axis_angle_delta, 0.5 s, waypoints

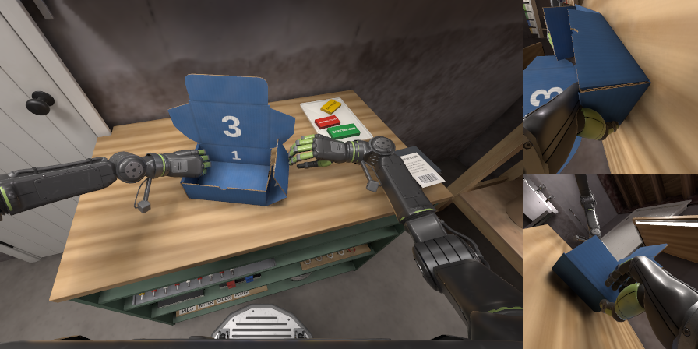R 518 -103 79, 18 74 -65, -15 67 73, 25, tips 15 27 124, 21 67 125, 4 67 125, -12 68 121, -27 70 109. L 548 202 27, 71 -2 -70, 3 100 0, 5, tips 12 -37 125, 20 -56 124, 4 -58 124, -13 -57 121, -27 -64 109. Base. Head 0 52. Camera 95 0 560, 62 0 -78, 0 -100 0

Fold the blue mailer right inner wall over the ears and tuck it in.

right position: 0.0 0.0 0.0; rotation: 0.62 0.13 -0.78 0.3; gripper: 2.5; thumb: 0.0 0.0 0.0; index: 0.0 0.0 0.0; middle: 0.0 0.0 0.0; ring: 0.0 0.0 0.0; little: 0.0 0.0 0.0
left position: -0.2 -0.3 -1.0; rotation: -0.17 -0.66 -0.73 1.1; gripper: 0.0; thumb: 0.5 -2.0 -0.7; index: 0.0 0.4 -0.1; middle: 0.0 0.1 -0.1; ring: 0.0 0.2 -0.1; little: 0.0 0.0 0.0
base: 0.0 0.0 0.0
head: 0.1 -0.1
